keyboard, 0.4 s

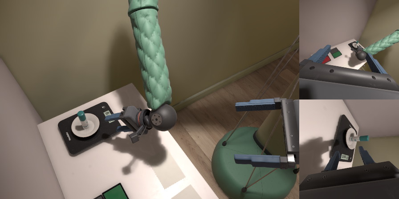R -127 759 461, -82 53 21, -51 -85 13, 60. L 183 418 238, -90 39 21, 23 0 97, 110. Camera 858, 0 80 60, 100 0 0

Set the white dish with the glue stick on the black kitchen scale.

R> d8 r11 s2
